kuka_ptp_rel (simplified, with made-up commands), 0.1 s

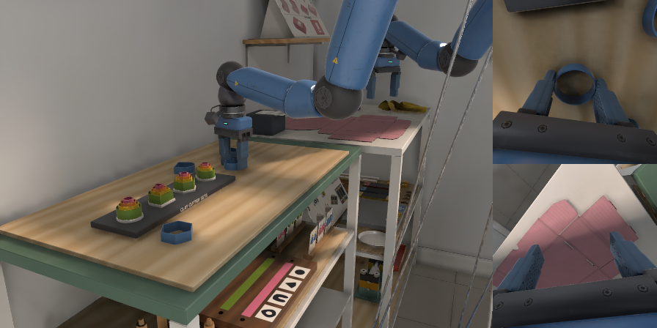R joints 7 29 85 0 -114 -7, 591 -276 152, 0 0 -100, 0 100 0, 94. L joints 16 11 90 0 -101 -88, 488 334 28, 0 0 -100, 95 31 0, 54. Torso joints 773. Base. Camera -490 789 335, 86 -43 -28, -45 -89 -2

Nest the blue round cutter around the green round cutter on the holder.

L: PTP_REL {A1 0.48, A2 0.10, A3 2.37, A4 0.00, A5 -2.47, A6 0.00}
L: GRIP(48.7)
